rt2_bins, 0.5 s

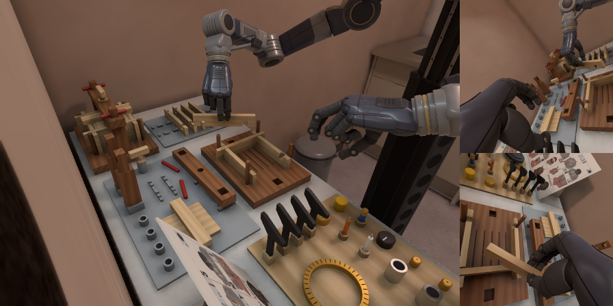R 549 -130 158, -2 -6 -100, 36 93 -7, 7, tips 14 35 124, 24 56 126, 6 57 125, -10 43 56, -22 42 51. L 463 206 255, 33 -34 -88, -61 63 -47, 46, tips 15 -16 124, 24 -78 125, 6 -78 125, -10 -40 66, -22 -39 60. Base. Camera 788 543 549, -29 -75 -59, -93 36 0

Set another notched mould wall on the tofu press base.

0 87 198 133 129 128 196 255 128 128 128 128 128 128 128 128 128 128 128 128 128 128 128 128 128 128 128 128 128 131 128 128 128 128 128 128 128 128 128 128 128 128 128 128 128 128 128 128
